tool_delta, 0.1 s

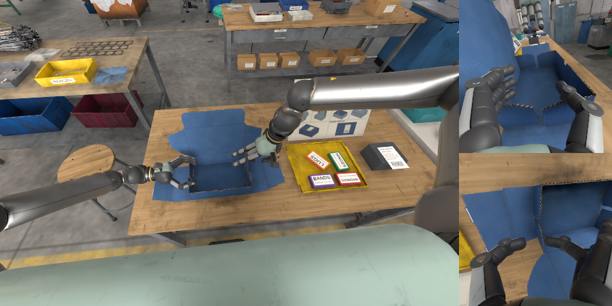R 113 567 342, -22 97 -2, -97 -22 -11, 27, tips 0 -24 129, 23 101 130, 0 21 131, -23 99 132. L -150 613 319, 99 10 11, 9 22 -97, 66, tips 0 44 144, 23 -41 147, 0 -41 147, -23 -42 145. Base. Head -6 56. Camera 1485, 0 83 56, 100 0 0

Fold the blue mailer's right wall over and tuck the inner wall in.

R496465478486500500501t500501500i500501499m500500500r500505495 L490506500500500497505t500505500i500500500m500500500r500501500 B500500500 E500500
